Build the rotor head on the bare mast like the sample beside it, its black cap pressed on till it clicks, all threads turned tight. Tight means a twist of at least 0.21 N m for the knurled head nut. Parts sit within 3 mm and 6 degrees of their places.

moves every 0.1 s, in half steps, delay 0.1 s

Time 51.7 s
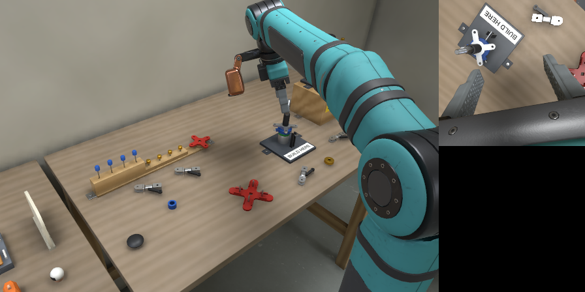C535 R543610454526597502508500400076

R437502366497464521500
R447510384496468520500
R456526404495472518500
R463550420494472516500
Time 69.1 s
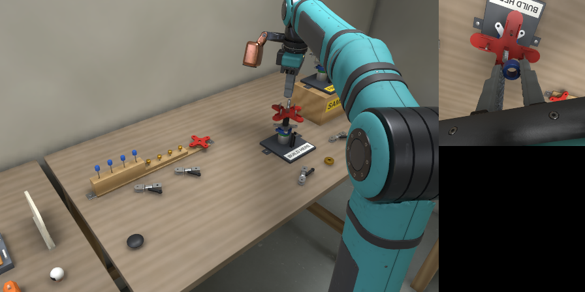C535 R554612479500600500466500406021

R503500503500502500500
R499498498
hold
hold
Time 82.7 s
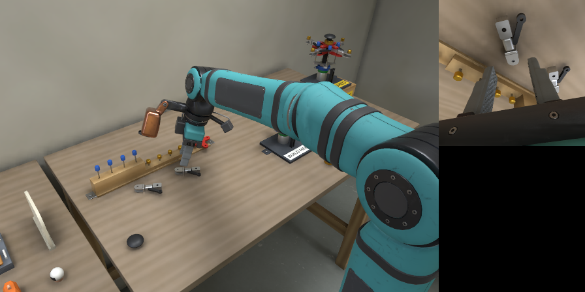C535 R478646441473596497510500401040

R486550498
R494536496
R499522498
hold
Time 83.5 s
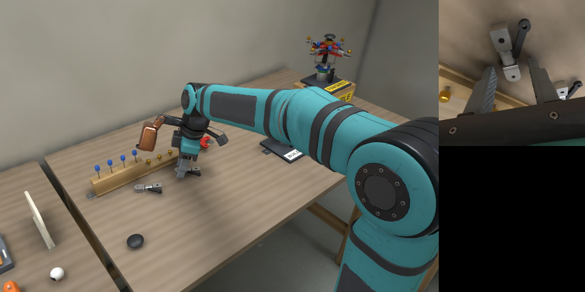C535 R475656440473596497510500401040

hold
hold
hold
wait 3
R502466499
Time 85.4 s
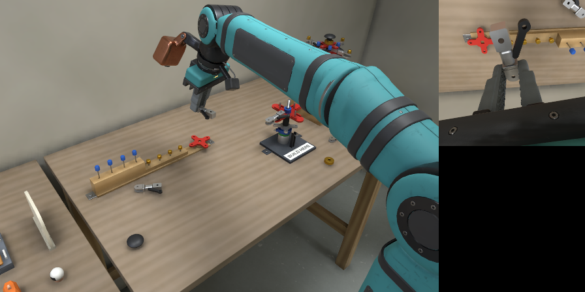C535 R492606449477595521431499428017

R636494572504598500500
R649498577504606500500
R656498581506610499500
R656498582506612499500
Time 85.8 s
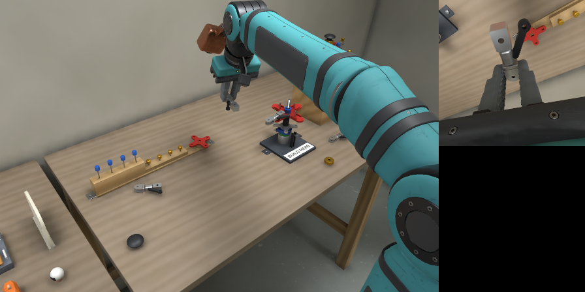C535 R514606461491594532403499476017

R656498582505612498500
R656500582505612498500
R658500582506612495500
R658502582506604495500
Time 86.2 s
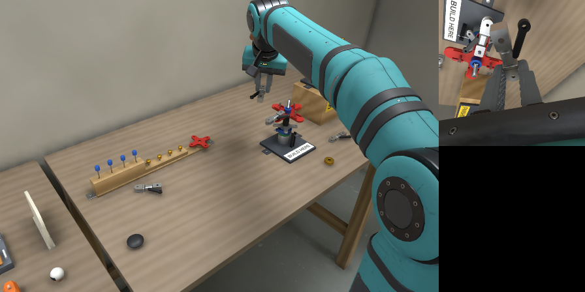C535 R539606475512594533407498537017

R653506580504590494500
R636520572502568495500
R615536559500546496500
R580550540501526497500
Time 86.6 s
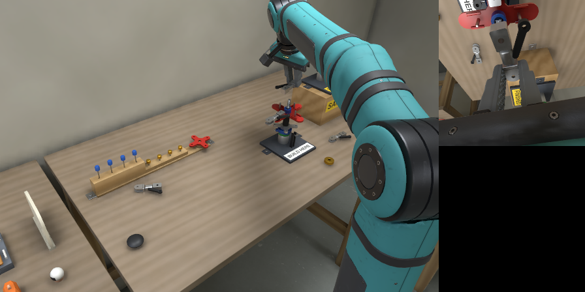C535 R561608487527593526432499573017

R549556521
R521542508
hold
R502506499
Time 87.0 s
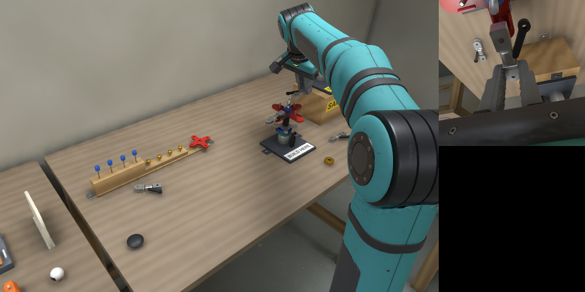C535 R568616490529592525436499577017

hold
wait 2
R501508497500502500500
R502520499
R502532499
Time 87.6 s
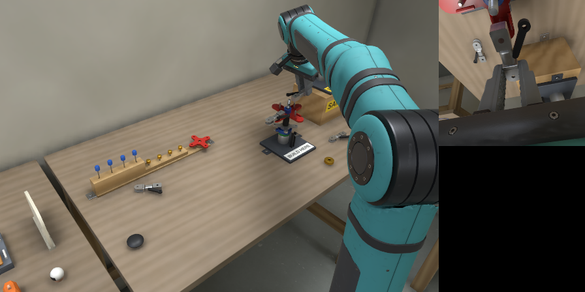C535 R568617490529592525436499577017

R503534501
R502530499
R502522499498500501500
R502516499495500504500
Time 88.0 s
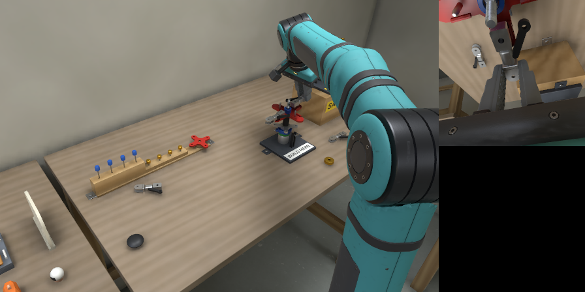C535 R568622491529592525436499577017

R502512499491500509500
R502512499489500514500
R502510499489500514500
R501506497492500510500
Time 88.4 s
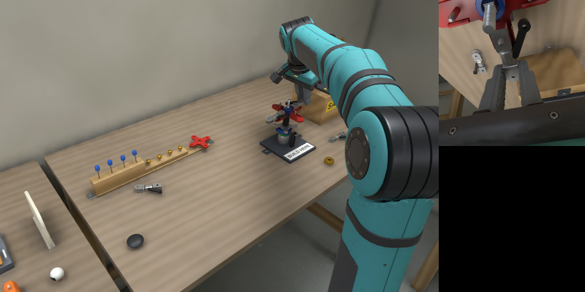C535 R568625491524595520436500577017

R501502497
hold
hold
R499496498500500500510
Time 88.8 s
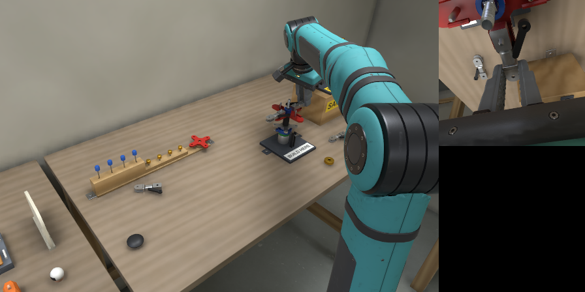C535 R569626491521596517436500577017

hold
hold
hold
hold
hold
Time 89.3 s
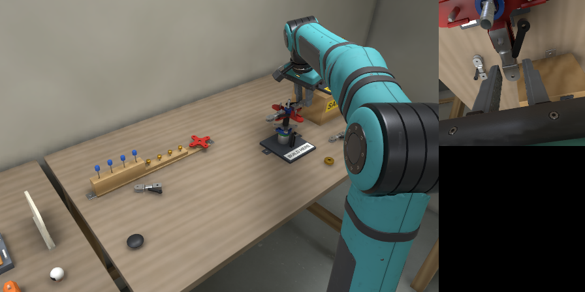C535 R568626491521596517436500577027

R501476497
R506454495500500500506
R525436488499502503500
R548434480494504507510
R580452472492506512500
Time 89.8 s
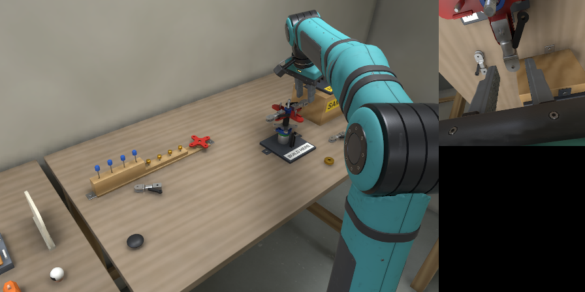C535 R570620491521596517437500577038

R601474465489506514500
R602500464489506514500
R586522467489506514500
R563560475488508517500
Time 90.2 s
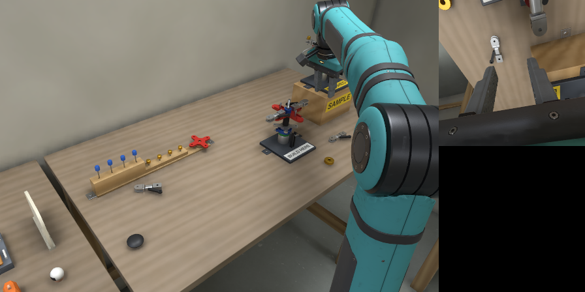C535 R585616486513599511439500579038

R545598484486508517500
R528626489486508517500
R516634493488508517500
R508614494
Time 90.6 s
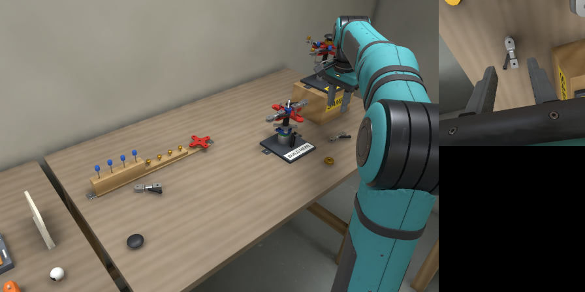C535 R593632484504600503443500582038

R504586494
R500550496499500503500
R498522496
hold
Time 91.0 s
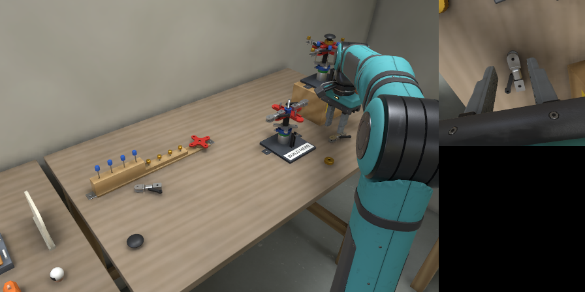C535 R593646483500600500444500583038

hold
hold
R508518503
R515540509
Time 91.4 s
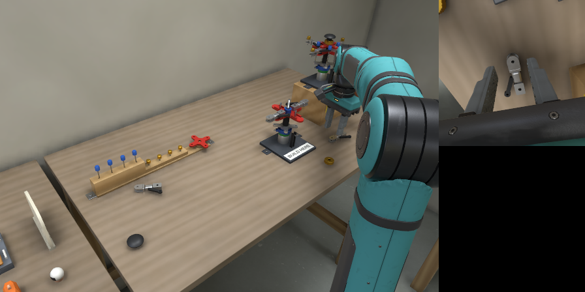C535 R594646483500600500444500583038

R518554510
R512550508
R505534502
R502520499
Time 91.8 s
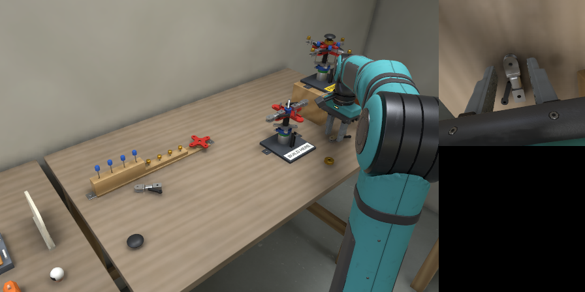C535 R596655485500600500444500583038

R501510497
hold
hold
R499498498500500500462
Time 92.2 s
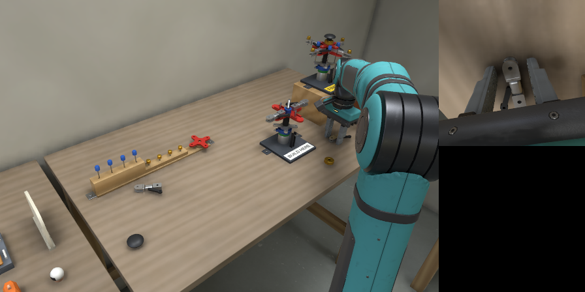C535 R596657485500600500444500583038

hold
hold
hold
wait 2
R500468496
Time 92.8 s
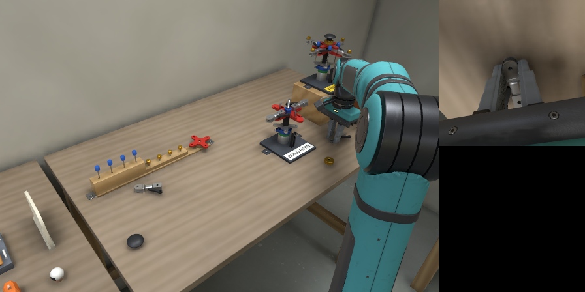C535 R596657485500600500444500583017

R500436496500504500500
R498392496500516500500
R495362498500532500500
R487346501500554500500
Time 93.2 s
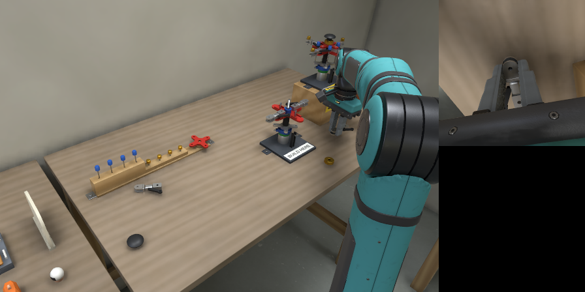C535 R596643485500600500450500587017

R481342502500570500500
R472352502500576500500
R461368502500574500500
R449396504500566500500
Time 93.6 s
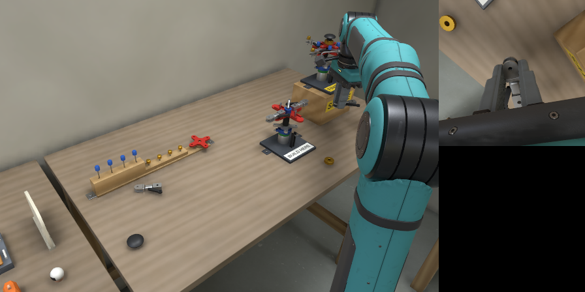C535 R592620486500600500487500599017

R437422507500560500500
R419452511500558500500
R398474513500562500500
R375488515500572500500
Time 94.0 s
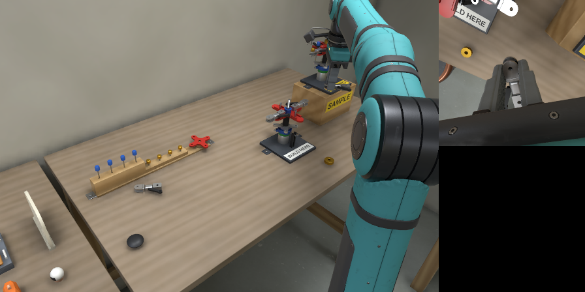C535 R580610487500600500521500598017

R357496519500582500500
R349500521501584502500
R349506521501580502500
R370522518499562503500
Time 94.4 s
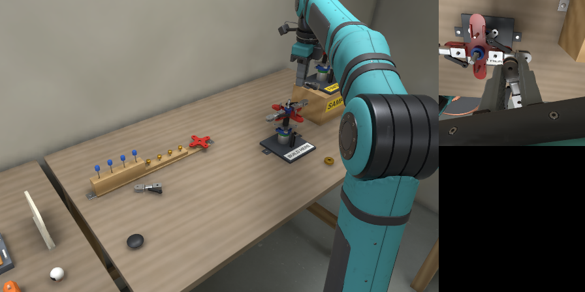C535 R557610491501600500562499578017

R394536513499544503500
R429550508499526503500
R460552503
R482540499
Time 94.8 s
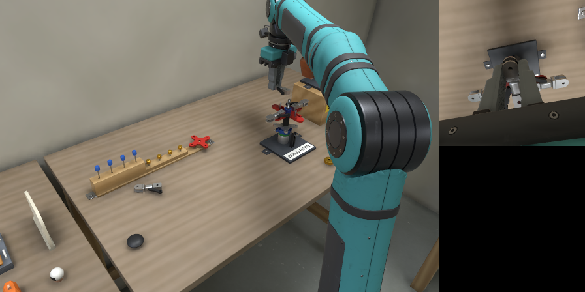C535 R543617493500600500577500564017

hold
hold
hold
hold
